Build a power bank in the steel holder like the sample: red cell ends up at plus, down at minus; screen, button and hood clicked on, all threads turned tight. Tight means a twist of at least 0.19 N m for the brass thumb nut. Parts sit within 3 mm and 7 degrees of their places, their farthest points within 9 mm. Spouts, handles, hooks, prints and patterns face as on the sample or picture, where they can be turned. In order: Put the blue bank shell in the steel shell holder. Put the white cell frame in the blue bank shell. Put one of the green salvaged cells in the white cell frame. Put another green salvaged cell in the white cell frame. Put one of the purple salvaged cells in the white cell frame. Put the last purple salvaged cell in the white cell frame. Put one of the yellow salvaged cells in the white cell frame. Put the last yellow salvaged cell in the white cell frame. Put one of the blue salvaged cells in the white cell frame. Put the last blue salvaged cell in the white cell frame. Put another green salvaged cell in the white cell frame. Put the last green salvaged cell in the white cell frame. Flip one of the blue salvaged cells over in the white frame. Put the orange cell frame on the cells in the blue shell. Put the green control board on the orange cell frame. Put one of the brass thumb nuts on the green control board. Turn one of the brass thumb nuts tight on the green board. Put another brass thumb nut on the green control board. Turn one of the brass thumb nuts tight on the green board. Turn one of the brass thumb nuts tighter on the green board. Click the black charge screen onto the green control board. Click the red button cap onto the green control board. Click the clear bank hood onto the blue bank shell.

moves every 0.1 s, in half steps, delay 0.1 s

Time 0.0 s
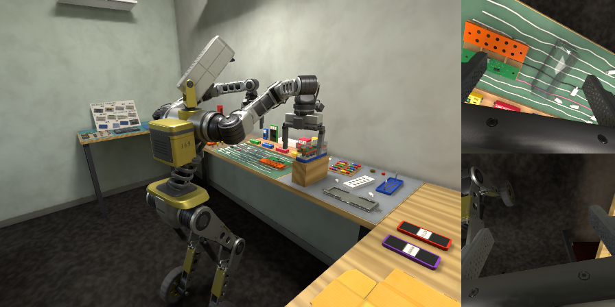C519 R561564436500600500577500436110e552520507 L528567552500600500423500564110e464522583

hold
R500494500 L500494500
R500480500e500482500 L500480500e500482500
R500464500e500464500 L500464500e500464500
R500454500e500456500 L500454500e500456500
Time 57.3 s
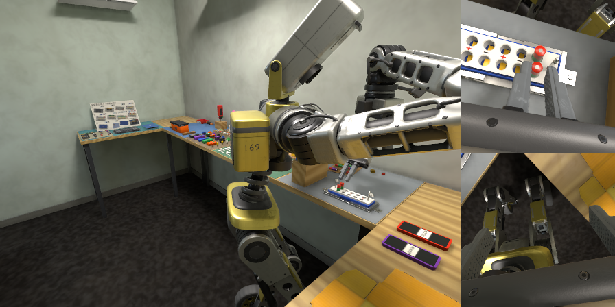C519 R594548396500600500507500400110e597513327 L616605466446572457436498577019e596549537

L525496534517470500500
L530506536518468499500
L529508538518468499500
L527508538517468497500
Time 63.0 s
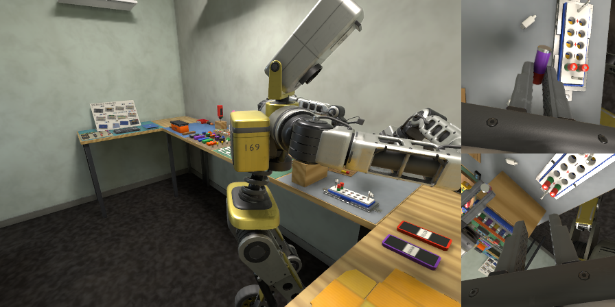C519 R628578445470574560489560420026e615546347 L628590475521585451412493452012e571534557

R511508517 L496496422477510486500e528506489
L497498449483508491500
L499500476490504496500
R500500500 L501500493
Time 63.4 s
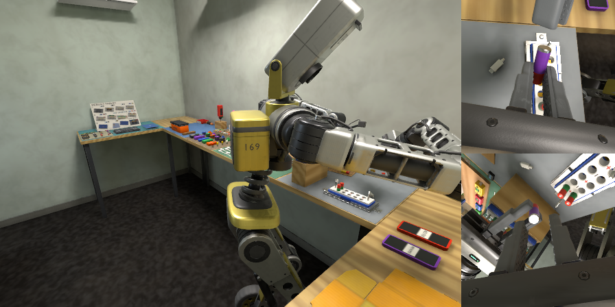C519 R631580450469570565487564424026e616550351 L627589458524573435408494460012e577536554

hold
L500500500
R500502503
R496508510
R493516518
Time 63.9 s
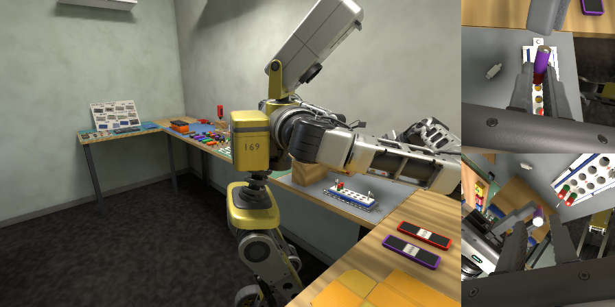C519 R631581450469570565487564424026e616550351 L627589457524571434408495461012e577537554

R491520520
R493518516
R494510508
hold
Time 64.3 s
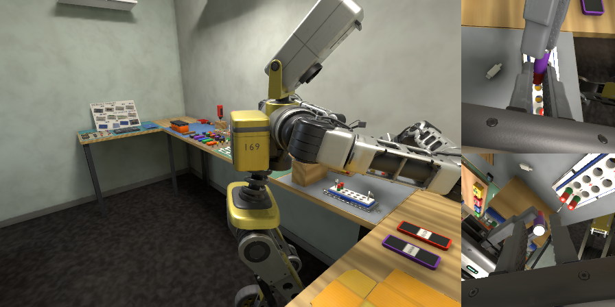C519 R630584454469570565487564424026e617551353 L627589457524571434408495461012e577537554

R500500500
R501500499500500500474
hold
R500500500
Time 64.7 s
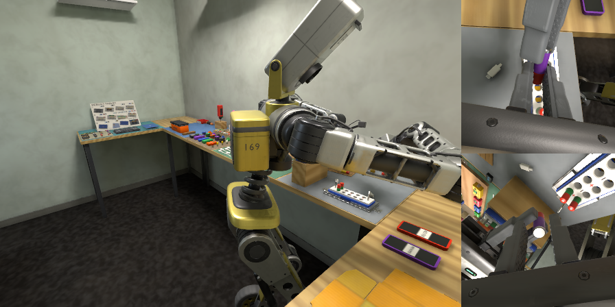C519 R630585454469570565487564424015e617552354 L627589457524571434408495461012e577537554

hold
L500500500500500500512
hold
hold
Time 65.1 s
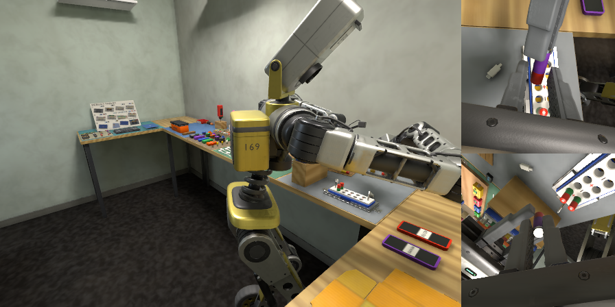C519 R630585454469570565487564424012e617552354 L627589457524571434408495461024e577537554

hold
R501498499 L499500504
R504490490 L494502517
R507484482496500499500 L493504538504498501500
R497496486486502494500 L508512568511496506500
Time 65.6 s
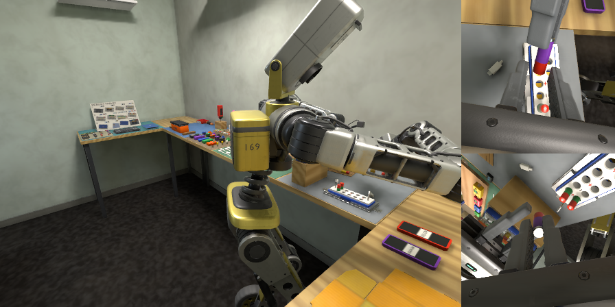C519 R630583453469570564487564424012e617551353 L626589460524572435408495461024e575537555

R486514497476504490500 L526522592518492510500
R479528504470504487500 L535530603523490514500
R476534507468506487500e514464531 L538530603524488516500
R475534506469506489500e514462537 L538530603525488514500
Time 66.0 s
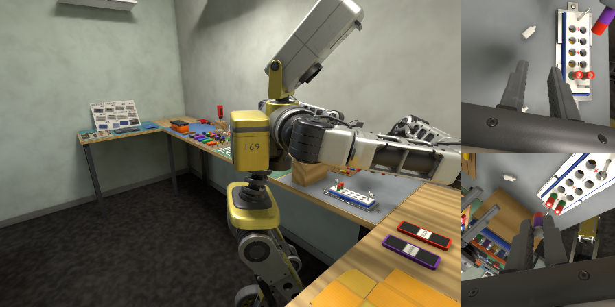C519 R627587452476583551489549414012e618546355 L632594480521582447411493454024e569537558

R475532506470506487500 L539530605525490514500
R475532506469504486500 L539528605525490514500
R476532507469504486500 L538528603525488514500
R476532507470506487500e507488533 L536530605527488513500e524490490
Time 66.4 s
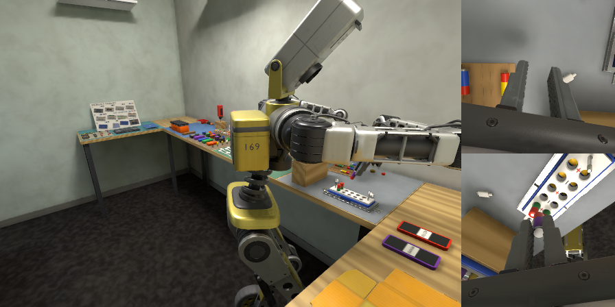C519 R621594454487594530489529405012e621538364 L641600503515592465416493446024e570536557

R475530506470506487500e505480565 L536530605527490513500e516492493
R475530506468504487500e503480542 L539526605524490513500e535498482
R479530507470504487500e498486569 L538530603525488514500e540500478
R484532504480504491500 L539526602525488514500e547504473
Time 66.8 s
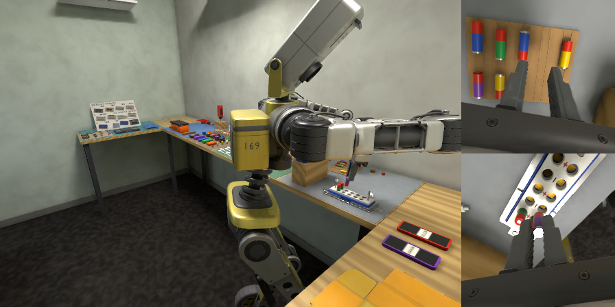C519 R616601455497600508487508401012e623535378 L649607526508598484422496438024e576535554

R492528503489502494500 L535526598524490513500e547506471
R496516501 L524528569517494509500
R497506500 L514530537510496504500
L506520514
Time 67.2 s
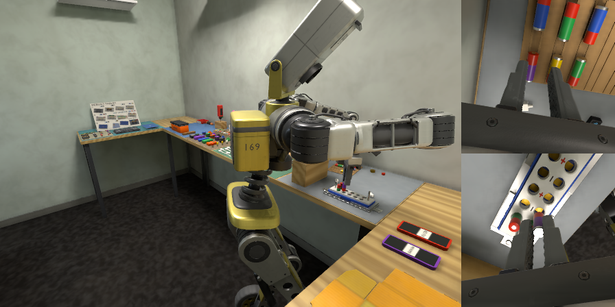C519 R614606456500600500485500401012e622535386 L656613543500600498426499433024e586537548

hold
L500500500501500499500
hold
hold
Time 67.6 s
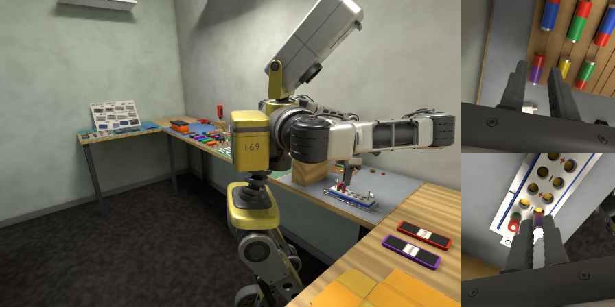C519 R614606456500600501485501401012e622535386 L656614544500600500426500432024e587538547

R503506500
R503512500
R503514500
R501510501499500499500
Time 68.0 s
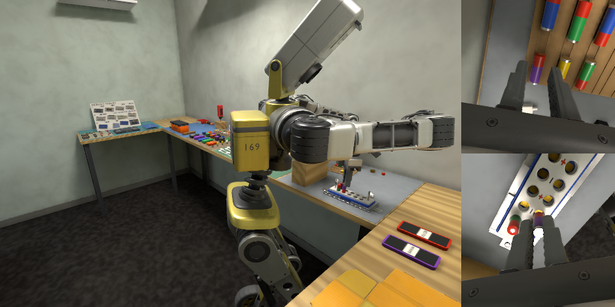C519 R614608455500600500485500401012e622536386 L656614544500600500426500432024e587538547

hold
hold
hold
L500508500500498500500
R500500500 L500516500500496500500
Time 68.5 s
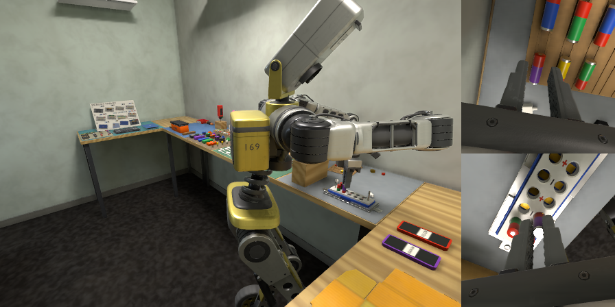C519 R615609456501600500485500401012e622536386 L656614544500600500426500432024e587538547

R500506500 L500520500
R500510500 L500520500
R500512500 L500520500
R500512500 L500518500
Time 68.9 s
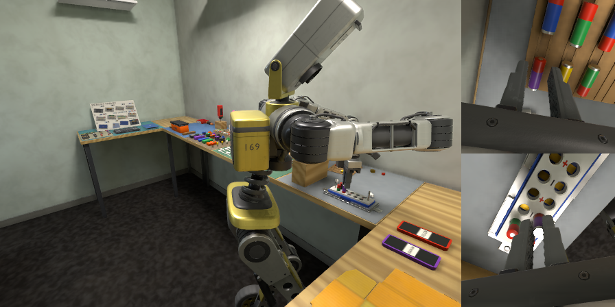C519 R615610456501600500485500401012e622537386 L656618544500600500428500431024e588540547

hold
hold
R500500500500500500510 L501500499500500500476
R500500500500500500504
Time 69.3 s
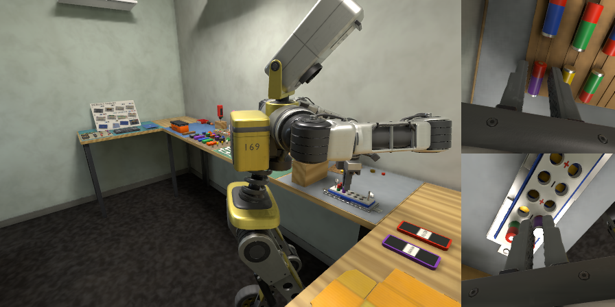C519 R615611456501600500485500401012e622538387 L656621544500600500428500431024e588541546

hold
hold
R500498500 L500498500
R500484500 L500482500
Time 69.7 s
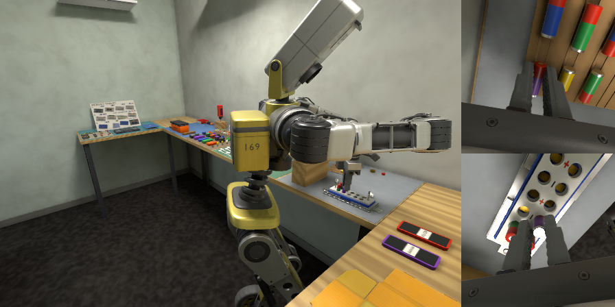C519 R615611456501600500485500401016e622538387 L656621544500600500428500431012e588541546

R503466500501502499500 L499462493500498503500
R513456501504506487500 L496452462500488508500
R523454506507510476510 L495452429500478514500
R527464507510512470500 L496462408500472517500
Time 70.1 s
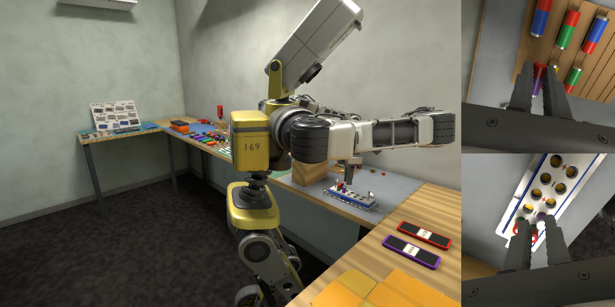C519 R616604456507600502483503402019e622534386 L656613538496600500432497427013e588538546

R530476507510512468500 L495472401500468520500
R531482506509512469500 L493476397498468521500
R530482507509514469500 L493474397498468521500
R530482507510514468500 L493474397498468521500e541486451
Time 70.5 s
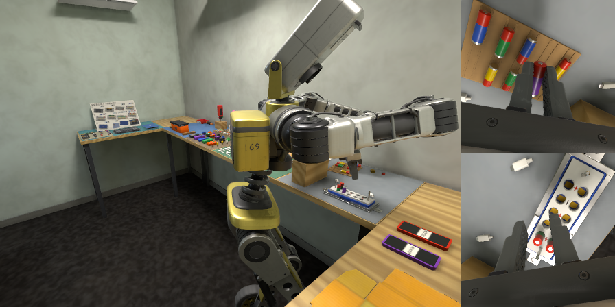C519 R623598457531595507475515404026e622527386 L654606517482598497452488413012e596535539

R530480507510512468500 L493474397498468521500e541490448
R528480506510512468500 L495474398500468520500
R528480506510514468500 L493476397498468521500
R528480506510514468500 L495476395498468521500
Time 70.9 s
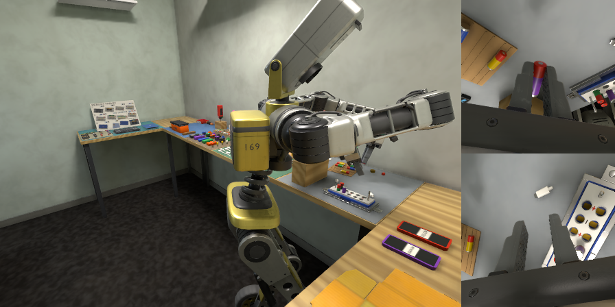C519 R629594459554584509471529409026e621523389 L652600494468594491477483404012e604533528

R528478506509512469500 L495474395500468520500
R528478506509512469500 L496474397500468520500
R528478503510514468500 L496476402500470520500
R527478504510514468500 L496482422499476516500
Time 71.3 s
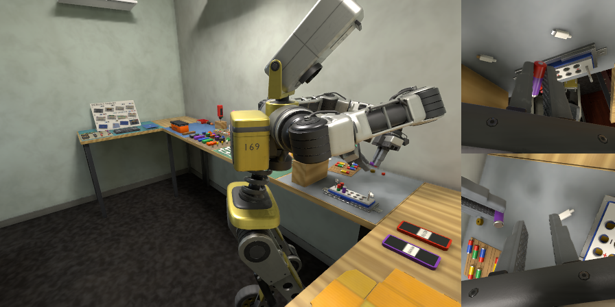C519 R636589460574567508471542414026e619521394 L651595471456588482504481402012e611534515

R525480503509512472500 L497488449499484510500
R518484504507508479500 L499494476500492506500
R511490503504506484500
R506494500
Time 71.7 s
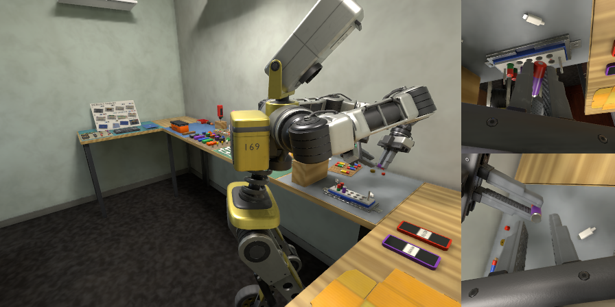C519 R641585460586552505473552419026e618521400 L650592461453585477515482403012e613535508

L501500501499500499500
R501500499500500500500
hold
R501502501
R511508500
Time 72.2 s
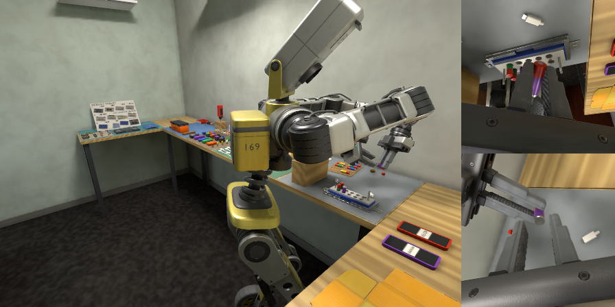C519 R641585460587550504473553420026e618522401 L650592461453585477515481403012e613535508

R523514500
R527516502
R524514502
hold
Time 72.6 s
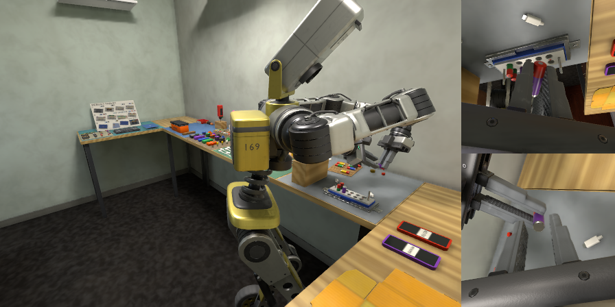C519 R645587461587550504473553420026e618523400 L650592461453585477515481403012e613535508

hold
R500500500
R501500501501500499474
hold
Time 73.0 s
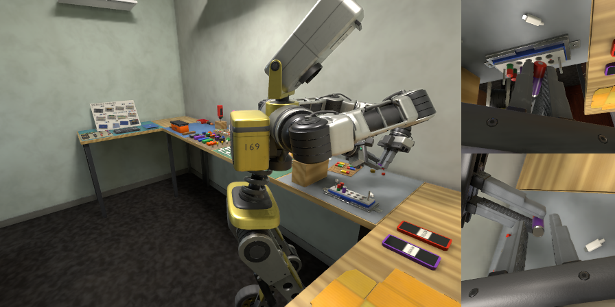C519 R647588461587550504473553420026e618523400 L650592461453585477515481403012e613535508

hold
hold
L500498500500500500512
hold
hold
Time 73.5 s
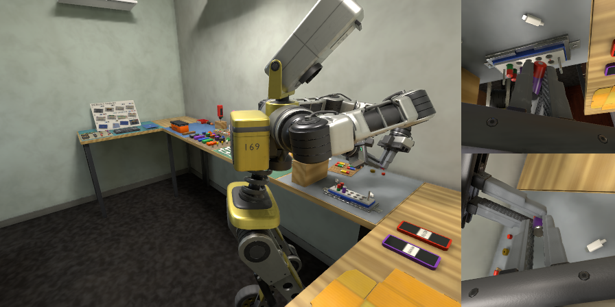C519 R647588461587549504474554420012e618524400 L650592461453585477515481403014e613535508

hold
R493496499499500501500 L507500504
R477488497 L521498510500502500500
R467490498497496508500 L520502526500512494500
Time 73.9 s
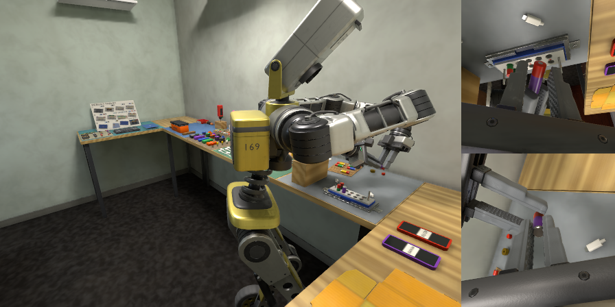C519 R646588461587550504474553420012e618523400 L651592462453585476515481403024e613535507

R466504500493492521500 L503512548500522486500
R469516500491488528500 L487522564500528480500
R473520498490488532500 L481526566502532479500
R476522498490488532500 L480526565502532479500e474488565
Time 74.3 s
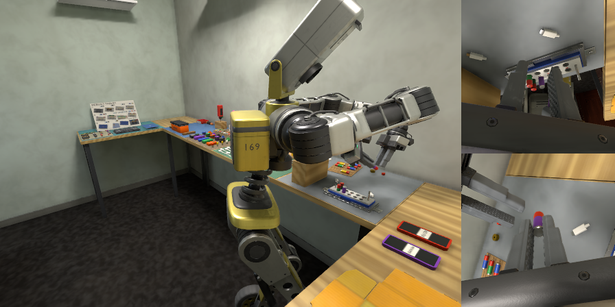C519 R639588461579561507472546416012e619521397 L652594471458589483499481402024e612534513

R476522498490486532500 L481524564500532480500e470486561
R475522500490486532500 L483524565500532480500
R475520500493486532500 L481526564500532480500
R476518498491488531500 L481524564500530480500
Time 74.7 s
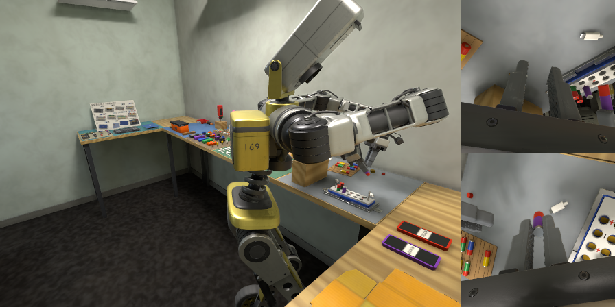C519 R634593460561579509471532410012e620522392 L648600485470595492472483405024e605532527

R475518497490488532500 L481524564500530480500
R473518498490488532500 L481524564500532480500
R473518498491486531500 L481526564500532480500
R475518497491486531500 L483526562500530480500
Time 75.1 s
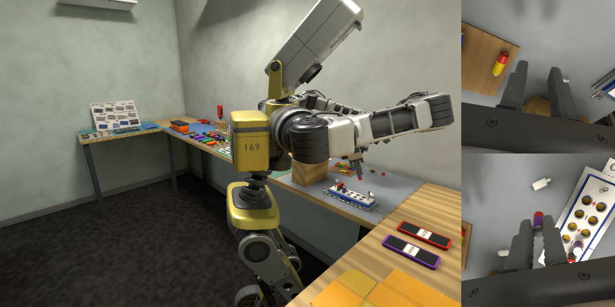C519 R628597460539592508473519406012e621525389 L645606500484599497448489415024e596532540

R475518497490488532500 L483524562502530482500
R475518497490488532500 L486526551501526484500
R473518496491488531500 L490530532500518489500
R479520496491490525500 L494524517500508494500
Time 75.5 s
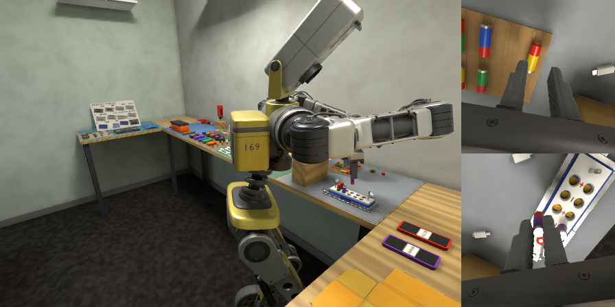C519 R622601460514599504480507402012e622530388 L641611512497600500430498429024e585534549

R486526497494492517500 L499512507
R493522499497496508500
R499510499
hold
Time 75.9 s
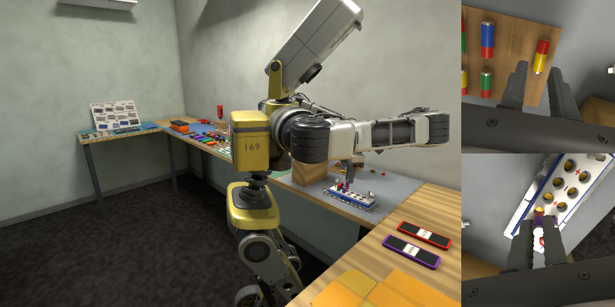C519 R619606459500600500485500401012e622535389 L640615515500600500427500432024e583535551

R500500500500500500500
hold
hold
R500506500
R503512500
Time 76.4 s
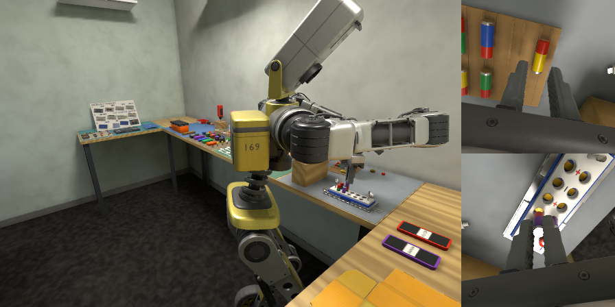C519 R619606459500600500485500401012e622535389 L640614515500600500427500431024e583535551

R503514500
R500510500
hold
R500502500
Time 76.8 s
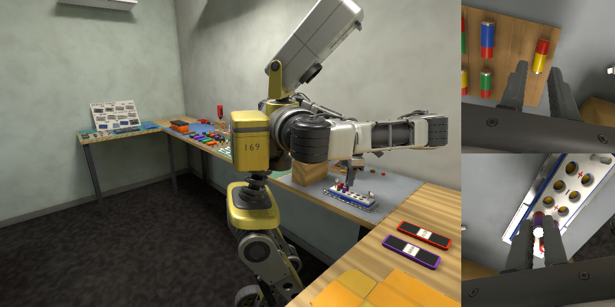C519 R619609459500600500485500401012e622536389 L641614515500600500427500431024e583535551

hold
hold
R500504500 L499514499
R500510500 L499526499
R500512500 L500530500
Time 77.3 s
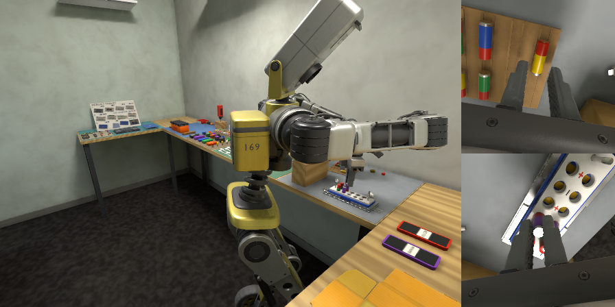C519 R619610459500600500485500401012e622536389 L640616514500600500427500431024e583536551

R500510500 L500524500e507502496
R500506500 L499514501
L501504501
hold
